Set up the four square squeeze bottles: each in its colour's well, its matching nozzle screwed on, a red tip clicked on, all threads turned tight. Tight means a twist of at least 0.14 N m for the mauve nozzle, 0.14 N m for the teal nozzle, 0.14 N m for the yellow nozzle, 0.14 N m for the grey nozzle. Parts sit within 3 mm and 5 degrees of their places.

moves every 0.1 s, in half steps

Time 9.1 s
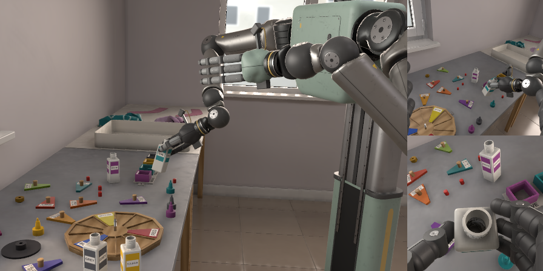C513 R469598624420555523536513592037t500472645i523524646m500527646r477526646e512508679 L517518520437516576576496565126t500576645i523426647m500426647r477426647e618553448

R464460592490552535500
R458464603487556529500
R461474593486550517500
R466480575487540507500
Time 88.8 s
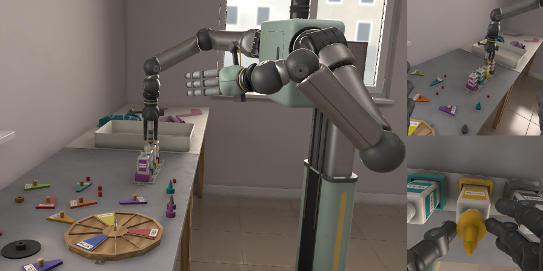C513 R446608703499600501487499599027t500472645i523529646m500517649r477529646e505501732 L509529541451516585586496550126t500576645i523426647m500426647r477426647e607559488

Rt500509499m500484497
Rt500512498m500484496
Rt500515497
R503502499t500517495
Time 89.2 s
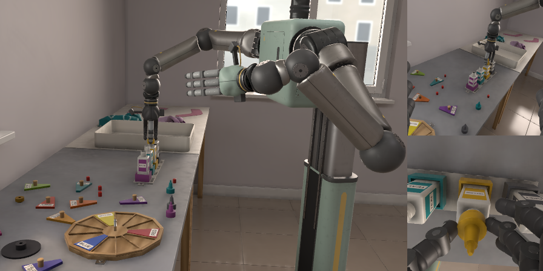C513 R446608703499600501488499599026t500474646i523529646m500517651r477529646e505501732 L509529541451516585586496550126t500576645i523426647m500426647r477426647e607559488

hold
hold
R503502499500522500500
R504502500500550500500
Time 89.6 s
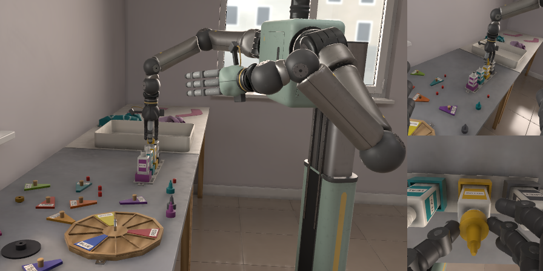C513 R446608703499600501494499600026t500476645i523529646m500519651r477529646e505501732 L509529540451516585586496550126t500576645i523426647m500426647r477426647e607559488

R504502500500578500500
R504502500497600501500e504506502
R505502498497610501500
R505502498499612502500
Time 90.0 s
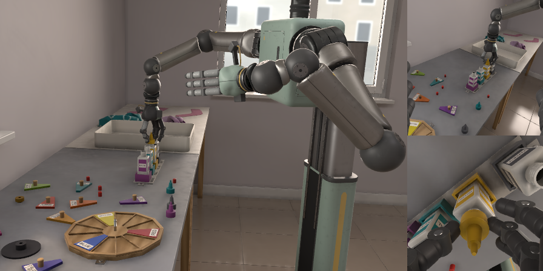C513 R446609703499600501567500574026t500476645i523529646m500520651r477529646e505503733 L509529541451516585586496550126t500576645i523426647m500426647r477426647e607559488

R505502498500610500500
R504502497498610499500
R502502496499612502500
R502502496499612502500e504506502
